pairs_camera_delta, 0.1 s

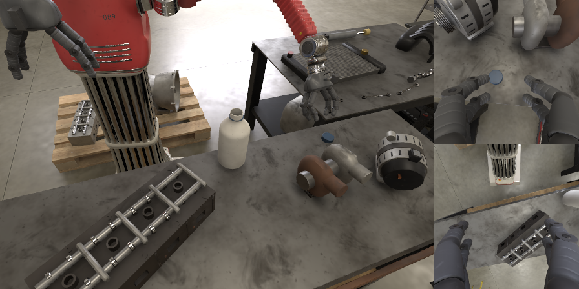R -345 -165 545, -3 68 73, 99 -6 10, 126, tips 18 -74 147, 18 74 147, -18 74 147, -18 -74 147. L 377 -109 916, 20 95 23, -92 27 -30, 59, tips 18 38 147, 18 -38 147, -18 -38 147, -18 38 147. Camera 1595, 3 -68 -73

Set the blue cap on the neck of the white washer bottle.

R: position x=+0 y=+0 z=+0 | L: position x=+24 y=+9 z=+13 rotation rx=-4.1 ry=+0.7 rz=-2.2 grip=+1 thumb thumb_x=+0 thumb_y=+0 thumb_z=+0 index index_x=+0 index_y=+0 index_z=+0 middle middle_x=+0 middle_y=+0 middle_z=+0 ring ring_x=+0 ring_y=+0 ring_z=+0
